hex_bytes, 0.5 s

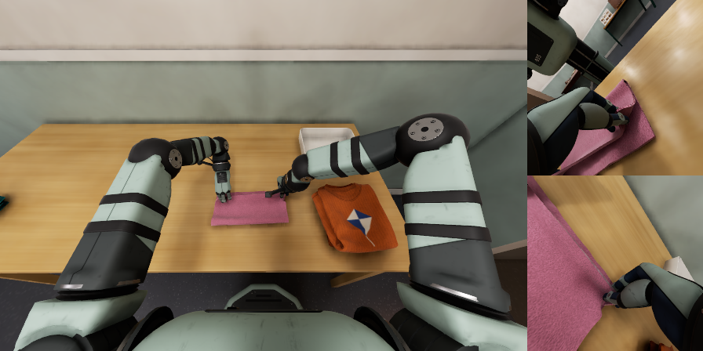R 70 592 363, 0 99 -15, -15 15 98, 0, tips 13 35 105, 14 46 106, 1 41 106, -10 38 102. L -156 593 345, 0 99 -16, -18 16 97, 0, tips 18 -35 106, 16 -46 106, 6 -41 106, -10 -38 102. Base. Head 0 52. Camera 619, 0 79 61, 100 0 0

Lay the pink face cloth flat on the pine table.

7ED85F80979D80E7FBFFF8008008008008008008008008008008008007EF8628057917EF81CFFF800800800800800800800800800800800800800800800800800
